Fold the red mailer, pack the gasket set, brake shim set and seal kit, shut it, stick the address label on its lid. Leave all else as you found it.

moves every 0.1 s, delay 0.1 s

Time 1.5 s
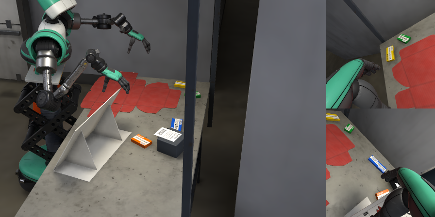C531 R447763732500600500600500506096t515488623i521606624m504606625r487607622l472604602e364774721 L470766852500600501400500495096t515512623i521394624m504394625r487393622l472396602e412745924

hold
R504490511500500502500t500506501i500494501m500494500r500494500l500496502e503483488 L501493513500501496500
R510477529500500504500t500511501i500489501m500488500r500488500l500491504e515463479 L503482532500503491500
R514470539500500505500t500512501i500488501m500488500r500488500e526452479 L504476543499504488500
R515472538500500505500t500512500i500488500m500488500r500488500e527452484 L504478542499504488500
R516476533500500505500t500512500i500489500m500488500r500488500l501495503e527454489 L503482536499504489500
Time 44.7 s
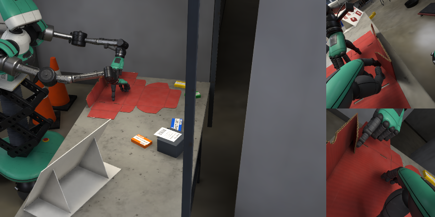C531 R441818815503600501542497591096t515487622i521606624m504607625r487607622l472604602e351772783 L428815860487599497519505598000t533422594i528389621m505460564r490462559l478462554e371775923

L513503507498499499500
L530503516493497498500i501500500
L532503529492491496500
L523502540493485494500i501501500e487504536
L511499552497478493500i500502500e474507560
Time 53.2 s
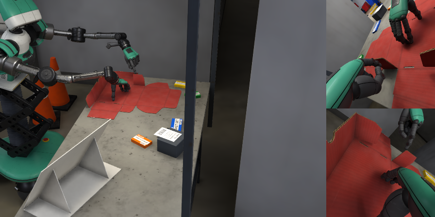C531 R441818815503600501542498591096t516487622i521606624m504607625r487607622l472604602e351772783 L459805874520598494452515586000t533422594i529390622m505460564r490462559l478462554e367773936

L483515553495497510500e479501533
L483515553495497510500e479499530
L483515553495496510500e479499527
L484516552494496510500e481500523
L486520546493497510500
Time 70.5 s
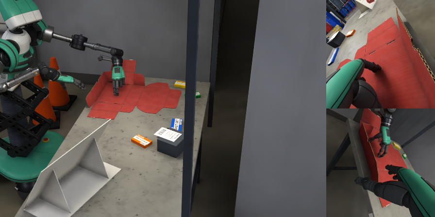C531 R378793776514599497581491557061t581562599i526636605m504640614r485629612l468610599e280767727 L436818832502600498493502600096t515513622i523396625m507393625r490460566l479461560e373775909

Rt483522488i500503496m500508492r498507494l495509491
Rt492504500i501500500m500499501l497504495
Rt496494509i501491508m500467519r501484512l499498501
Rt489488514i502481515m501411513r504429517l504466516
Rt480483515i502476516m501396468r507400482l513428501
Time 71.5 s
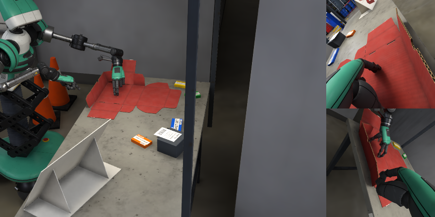C531 R378793775514599497581491557000t533580594i528608623m505540565r490538560l477536558e280767727 L436818832502600498493502600096t515513622i523396625m506393625r490460566l479461560e373775909

Rt500498500l501501498 L500519500
R503513501t500499500l501501498
R503532503t499499500
R506543503500498501500
R512539501500496501500 Lm500503502
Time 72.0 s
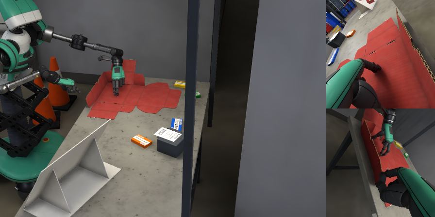C531 R378801776513599497581491557000t533578595i528607624m505540564r490538559l478538554e279768727 L436818832502600498493502600096t515513622i523396625m506393625r490460566l479461560e373775909

R521525497499494500500 Lt499494501
R527511494499492500500
R535502491500489501500
R542500489503485501500 Lt498494501
R549502493505481501500
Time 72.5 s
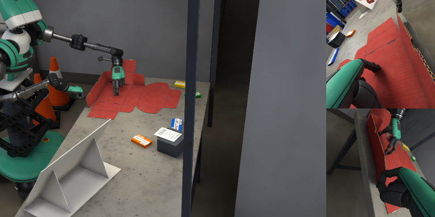C531 R390809774513599498572492569000t533578595i528607624m505540564r490538559l478538554e289781731 L436818832502600498493502600096t515513622i523396625m506393625r490460566l479461560e373775909

R553504501507478502500i500503498
R552507513506476504500i500504497
R548510523505475506500i500505496 Lm499503502
R538512531503476507500i501506496
R527513535501478507500i501505496
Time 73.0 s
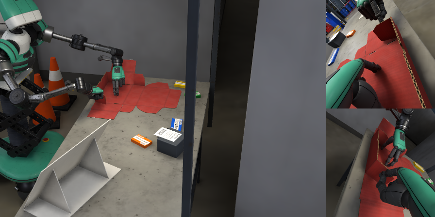C531 R413810779504599513540487591000t533578595i528606624m505540564r490538559l478538554e321786747 L436818832502600498493502600096t515513622i523396625m506394625r490460566l479461560e373775909

R514512534499482507500i501506495
R503510531497488507500
R493508526495493506500i501505497
R486506521494497506500i501508496
R485505514494499505500i500501500
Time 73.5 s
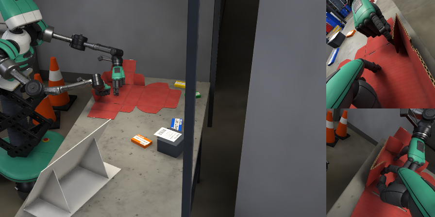C531 R415814795490599508518494598000t533578595i529612618m505540564r490538559l478538554e338781761 L436818832502600498493502600096t515513622i523396625m506394625r490460566l479461560e373775909

R489504507496500503500
R497488502497501498500i501497503
R505464496497502493500i502497502 L500519501
R501450494497504491500i501497502
R486455496497506492500i500498502
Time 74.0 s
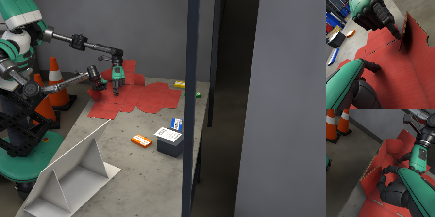C531 R412805797494600501520500598000t533578595i529612619m505540564r490538559l478538554e336782759 L436818832502600498493502600096t515513622i523396625m506393625r490460566l479461560e373775909

R467476499498508495500i500498502e470505470
R454497501500510498500i500499501
R462517500501511501500
R486530497501510501500
R511527493501508502500 Lm500503502
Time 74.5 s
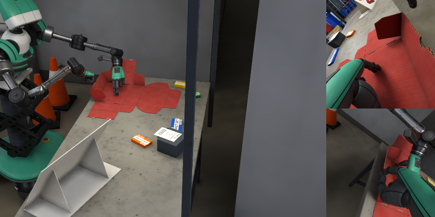C531 R394799798501600499535501594000t533578595i529610621m505540564r490538559l478538554e321784746 L436818832502600498493502600096t515513622i523396625m506393625r490460566l479461560e373775909

R523515492500505501500 L500520501
R515505482500506501500
R497504467500511500500i499500500
R492505452500516500500
R502506447500518500500
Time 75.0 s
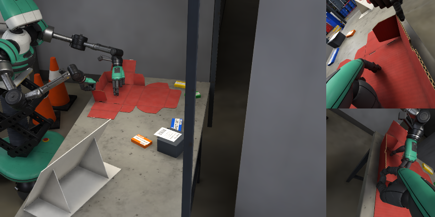C531 R397804788500600499549501587000t532578595i529610621m505540564r490538559l478538554e317786744 L436818832502600498493502600096t515513622i523396625m506393625r490460566l479461560e373775909

R523507449500517500500
R541507454500516500500
R553507463499513497500 Lt500494501
R559509470497509492500
R561510474494507489500 Lm500504502
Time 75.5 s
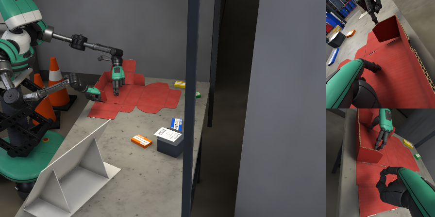C531 R412806765503600499571499571000t532578595i528610621m505540564r490538559l478538554e316783742 L436818832502600498493502600096t515513622i523396625m506393625r490460566l479461560e373775909

R561511476493506487500
R554519483494505488500
R541532490495504490500
R526536496497502494500
R513530500 Lm500504503
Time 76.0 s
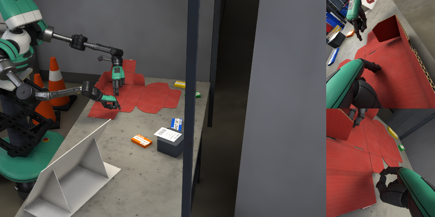C531 R437815756520597489576491564000t532578595i528610621m505540564r490538559l478538554e330782751 L436818832502600498493502600096t515513622i523396625m506393625r490460566l479461560e373775909

R506518501499500498500
hold
hold
hold
R503505499i501499500
hold
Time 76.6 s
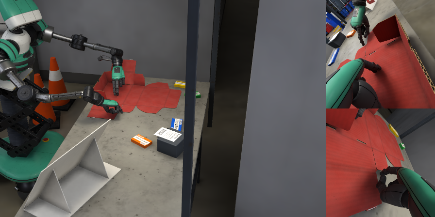C531 R439820756523597488576490564000t532578595i528610621m505540564r490538559l478538554e330784754 L436818832502600497493503600096t515513622i523396625m506393626r490460566l479461560e372775909

Ri501499501
Lm501504501
hold
hold
Lt500495502m500505502
hold
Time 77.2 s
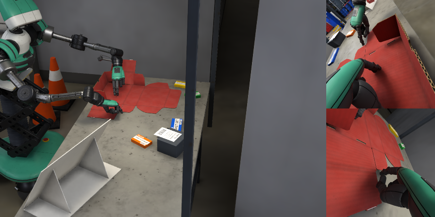C531 R439820756523597489576489564000t532578595i529611621m505540564r490538559l478538554e330784753 L436818832502600498492502600096t515513622i523396625m506393625r490460566l479461560e373775909

hold
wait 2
Lt500493501
Lt500494501m501503502
Ri500500499
hold
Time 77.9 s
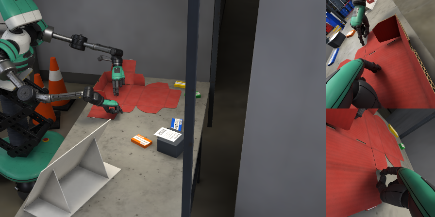C531 R439820756523597489576489564000t532578595i529610621m505540564r490538559l478538554e330784753 L436818832502600498493502600096t515513622i523396625m506394625r490460566l479461560e373775909

Ri500499500 Lm501504502
Ri500498501 Lm501504503
hold
hold
Ri500498501
hold
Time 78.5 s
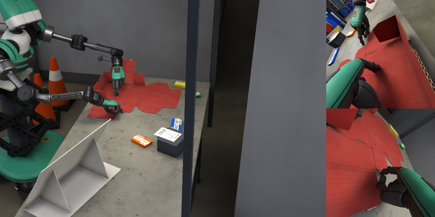C531 R439820756523597489576489564000t532578595i529610621m505540564r490538559l478538554e330784754 L436818832502600497492503600096t515513622i523396625m507394626r490460566l479461560e372775909

hold
Ri500498501
Lm500503502
Ri500497501
R504505500
R508503502
R510503504499499502500
R509503506 L500520501
R506504507501500501500 Lt500495501
R504507505504500500500i500501500
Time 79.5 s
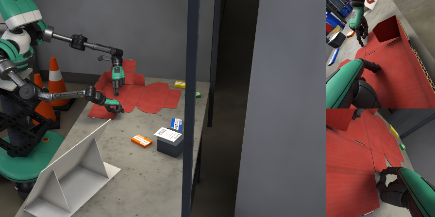C531 R441820757523597488575490565000t532578595i528608622m505540564r490538559l478538554e333783755 L436818832502600497493503600096t515513622i523396625m506394625r490460566l479461560e372775909

R504509504508500499500i501503499
R504512502512500499500
R503513502515499499500
R503513502516499498500i503505498
R503513503515499498500i504506498 Lm500503501
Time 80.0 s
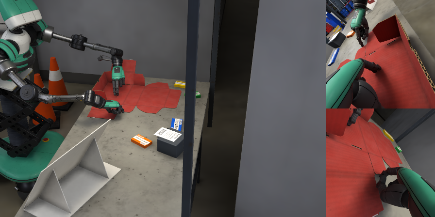C531 R442822759526597504575477562000t532578595i526603623m505540564r490538559l478538554e333784757 L436818832502600497493503600096t515513622i523396625m506394625r490460566l479461560e373775909

R503511504514500499500i505509497
R503506505511499499500i506510497
R504497506i506511496 Lm500503502
R505488507499499501500i507511496
R505479510494499502500i507511496
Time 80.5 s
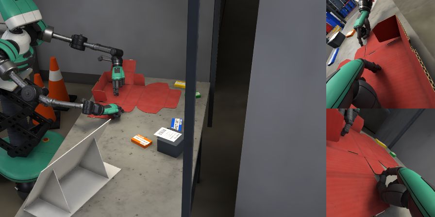C531 R442823759529593524574462556000t532578595i526603623m505540564r490538559l478538554e334785759 L436818831502600498493502600096t515514622i523396625m506394625r490460566l479461560e373775909

R505476514491499502500i508513495e498493493
R506475519489498503500i508514495e500491494
R507475524488498503500 Lm500502503
R508476526487499503500i505509495
R508478527488500502500i503507496
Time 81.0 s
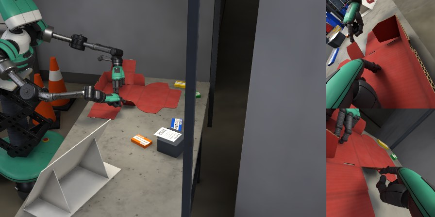C531 R443811765526596510575473561000t532578595i533614620m505540564r490538559l478538554e333782756 L436818832502600498493502600096t515513622i523396625m506394625r490460566l479461560e372775908

R508485531490500502500i503505497
R508495534493499502500i499501500
R509505534i498500500
R508515531i498499501
R507522525i499499500
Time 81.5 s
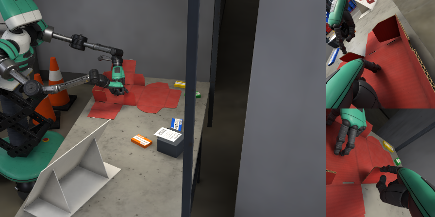C531 R446804781524597495575485564000t532578595i534618618m505540564r490538559l478538554e338780760 L436818832502600498493503600096t515513622i523396625m506393625r490460566l479461560e373775909

R506526520i498498501 Lm500503502
R506527515i497497501 Lt499495501
R505526510i497495502
R504524506i497494503
R503517504i498494503
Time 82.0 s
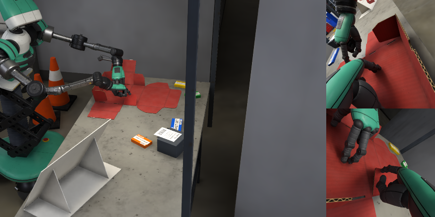C531 R448815791524597495575485565000t532578595i531617618m505540564r490538559l478538554e339784765 L436818832502600498493503600096t515513622i523396625m506393625r490460566l479461560e373775909

R503505501i498495502
R502491494i498493503
R500477485i499493503 Lm500503501
R498469474
R496469463i500499500
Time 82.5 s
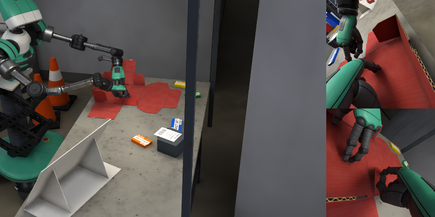C531 R447814790524597495575485564000t532578595i528608622m505540564r490538559l478538554e338784764 L436818832502600498493503600096t515513622i523396625m506393625r490460566l479461560e373775909

R491478456500501502500i501503499
R479491454500503505500e482494473
R468503455500504507500i501503499
R463508455500505508500
R463509456500505509500
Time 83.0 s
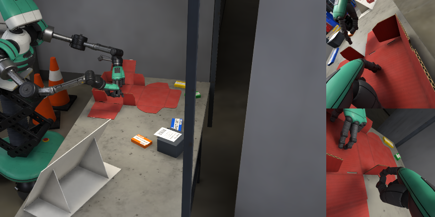C531 R438804769519598494578488562000t532578595i529609622m505540564r490538559l478538554e332780752 L436818832502600498493502600096t515513622i523396625m506393625r490460566l479461560e373774908

R463509456500504509500 Lm500504502
R463509456500504509500 Lm500504503
R462509456500505509500
R466514460500505509500
R475526471500503507500
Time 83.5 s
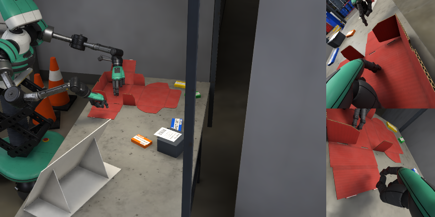C531 R417807748506600493583499555000t532578595i529610621m505540564r490538559l478538554e316780740 L436818832502600498493502600096t515513622i523396625m506394625r490460566l479461560e372774908

R485534483500502505500
R494530493
R500520498
hold
hold
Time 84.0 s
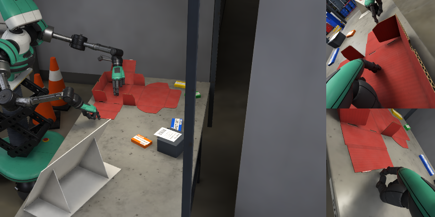C531 R408818740499600493585505552000t532578595i529610621m505540564r490538559l478538554e309783738 L436818832502600498493503600096t515513622i523396625m506394625r490460566l479461560e372775909

R503503499
Lt499494501
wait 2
R503504499
R504505499
R505506499
R505507499 Lm500504502
hold
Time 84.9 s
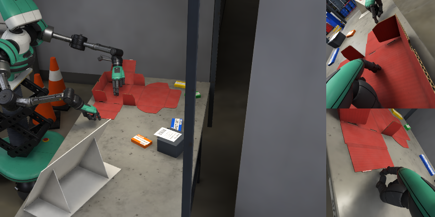C531 R409819740499600493585504552000t532578595i529610621m505540564r490538559l478538554e309783738 L436818832502600498493502600096t515513622i523396625m506393625r490460566l479461560e372775909

hold
Ri499499500
hold
hold
hold
Ri498499501
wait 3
R504506505
R504506511499501502500
R504506514
